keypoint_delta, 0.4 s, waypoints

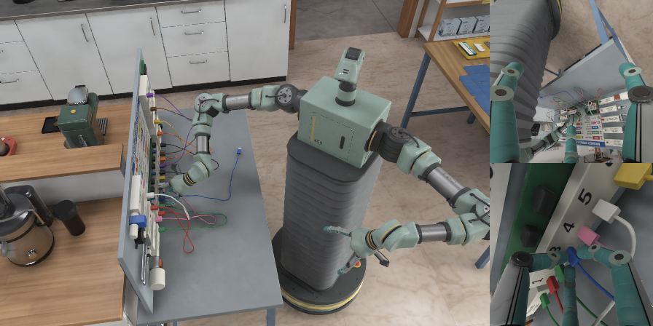R -406 1396 1066, -78 61 -12, 61 79 8, 19, tips 0 -13 139, 18 7 142, -19 8 143. L 287 1205 694, -41 85 34, -22 27 -94, 142, tips 0 82 147, 71 -41 147, -71 -41 147. Base. Camera 1491, -3 74 67, 100 4 0

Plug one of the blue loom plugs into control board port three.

R500501500506508501494491500t500505501i496493502m505492502 L500500500
